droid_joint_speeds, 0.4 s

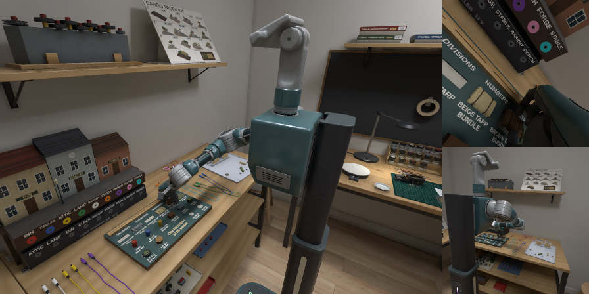R joints 61 11 -95 92 23 -93 82, 507 64 31, 0 -26 -97, 100 -1 0, 13, tips 17 27 107, 18 66 108, 6 44 64, -10 43 57, -22 42 52. Torso joints 744. Base. Camera -118 651 680, 48 -78 -40, -85 -53 2

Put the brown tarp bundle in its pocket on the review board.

[0.00, -0.02, -0.05, -0.05, 0.01, 0.04, 0.05, 1.00, 0.000, 0.000, 0.000, 0.000, 0.000, 0.000, 0.000, 0.000, 0.000, 0.000, 0.000, 0.000, 0.000, 0.000, 0.000, 0.001, 0.000, 0.000, 0.000]
